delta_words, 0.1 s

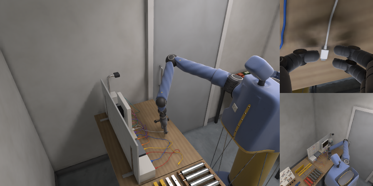R 196 1362 1381, 13 99 9, -8 -8 99, 27, tips 0 -25 159, 15 24 160, -15 24 160. Base. Camera 1389, -2 56 83, 100 3 0

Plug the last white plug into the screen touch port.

R down 20 near 1 tipaway 0 close 1t500500500i500500500m500500500 B500500500
